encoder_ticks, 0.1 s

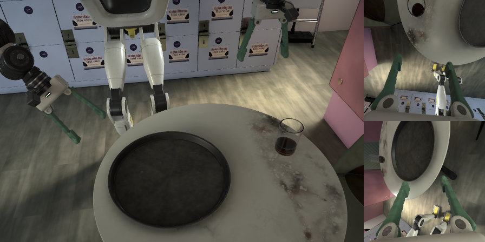R joints 120 43 -97 97 -40 5 -49, 669 -129 818, 24 61 -75, 29 -79 -54, 91. L joints -12 137 44 101 -71 27 140, 581 408 956, 0 0 -100, 0 -100 0, 124. Torso joints 312. Camera 1359 52 1397, -75 10 -65, 14 99 -1
3408,2534,940,3150,1598,2107,1492,91,1915,3603,2552,3195,1237,2352,3637,124,312

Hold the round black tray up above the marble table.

3301,2535,991,3066,1668,2144,1639,91,1914,3603,2552,3194,1237,2353,3636,124,312
